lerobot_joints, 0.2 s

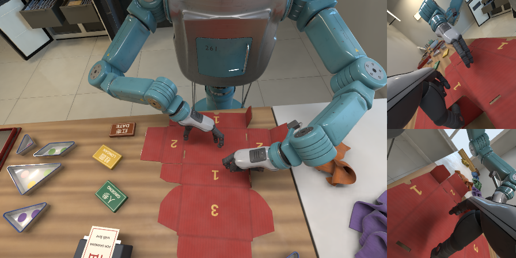R joints 70 35 -59 112 73 -70 -24, 489 -55 53, 17 -1 -99, 6 100 0, 92, tips 18 -8 124, 23 92 128, 4 106 125. L joints 84 28 -68 76 101 -68 -49, 584 70 61, 1 -9 -100, -4 100 -9, 27, tips 16 -17 107, 16 -75 107, 6 -43 74. Torso joints 186. Base. Camera 808 -10 633, -52 -11 -84, -10 99 -7
{"right_j1.pos": 70.3, "right_j2.pos": 34.9, "right_j3.pos": -59.2, "right_j4.pos": 112.2, "right_j5.pos": 72.6, "right_j6.pos": -70.5, "right_j7.pos": -23.6, "right_grip.pos": 96, "right_thumb_x.pos": 18.0, "right_thumb_y.pos": -8.0, "right_thumb_z.pos": 123.6, "right_index_x.pos": 23.0, "right_index_y.pos": 92.3, "right_index_z.pos": 127.6, "right_middle_x.pos": 3.9, "right_middle_y.pos": 106.3, "right_middle_z.pos": 125.4, "left_j1.pos": 84.5, "left_j2.pos": 28.4, "left_j3.pos": -68.1, "left_j4.pos": 75.8, "left_j5.pos": 100.6, "left_j6.pos": -67.7, "left_j7.pos": -49.2, "left_grip.pos": 28, "left_thumb_x.pos": 15.8, "left_thumb_y.pos": -17.3, "left_thumb_z.pos": 107.0, "left_index_x.pos": 16.5, "left_index_y.pos": -75.2, "left_index_z.pos": 107.3, "left_middle_x.pos": 6.0, "left_middle_y.pos": -43.4, "left_middle_z.pos": 74.4, "t1.pos": 186.3, "forward.pos": 0.0, "left.pos": 0.0, "turn_left.pos": 0.0}

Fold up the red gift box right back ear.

{"right_j1.pos": 72.3, "right_j2.pos": 39.7, "right_j3.pos": -55.5, "right_j4.pos": 110.8, "right_j5.pos": 80.3, "right_j6.pos": -72.6, "right_j7.pos": -30.1, "right_grip.pos": 100, "right_thumb_x.pos": 15.0, "right_thumb_y.pos": -12.0, "right_thumb_z.pos": 123.6, "right_index_x.pos": 21.0, "right_index_y.pos": 105.3, "right_index_z.pos": 124.6, "right_middle_x.pos": 3.9, "right_middle_y.pos": 106.5, "right_middle_z.pos": 125.4, "left_j1.pos": 85.0, "left_j2.pos": 35.1, "left_j3.pos": -66.3, "left_j4.pos": 86.5, "left_j5.pos": 101.5, "left_j6.pos": -69.4, "left_j7.pos": -43.8, "left_grip.pos": 27, "left_thumb_x.pos": 16.7, "left_thumb_y.pos": -18.3, "left_thumb_z.pos": 106.9, "left_index_x.pos": 15.8, "left_index_y.pos": -75.0, "left_index_z.pos": 107.6, "left_middle_x.pos": 6.1, "left_middle_y.pos": -43.4, "left_middle_z.pos": 74.5, "t1.pos": 186.5, "forward.pos": 0.0, "left.pos": 0.0, "turn_left.pos": 0.0}
